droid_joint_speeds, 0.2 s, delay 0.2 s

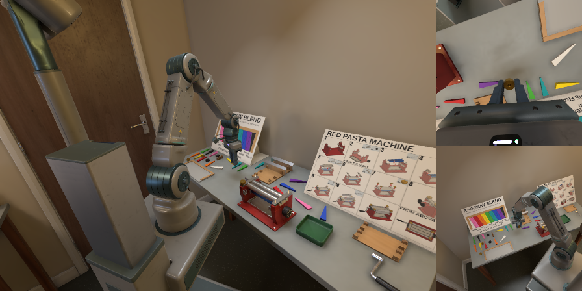R joints -2 26 -11 118 8 37 26, 494 -57 884, 0 0 -100, 66 75 0, 22. Torso joints 491. Base. Camera -367 -414 1371, 82 42 -38, 40 -91 -13

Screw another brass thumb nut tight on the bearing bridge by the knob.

[0.85, -0.33, 0.24, 0.19, -0.18, 0.10, -2.18, 1.00, 0.000, 0.000, 0.000, 0.00]
